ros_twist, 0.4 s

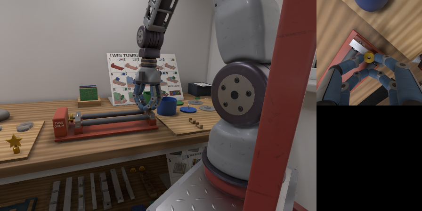R 673 -96 78, -2 7 -100, -98 -18 0, 18, tips 17 -17 147, 18 17 146, -18 5 143, -18 -8 143. Base. Camera 205 420 290, 60 -75 -28, -78 -63 3

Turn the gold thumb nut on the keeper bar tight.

twist: {linear: {x: 0.004, y: 0.000, z: 0.000}, angular: {x: 0.00, y: 0.00, z: -0.19}}
gripper: {position: 0.003}
thumb: {thumb_x: 0.000, thumb_y: 0.000, thumb_z: 0.000}
index: {index_x: 0.000, index_y: 0.000, index_z: 0.000}
middle: {middle_x: 0.000, middle_y: 0.000, middle_z: 0.000}
ring: {ring_x: 0.000, ring_y: 0.000, ring_z: 0.000}
cmd_vel: {linear: {x: 0.000, y: 0.000}, angular: {z: 0.000}}
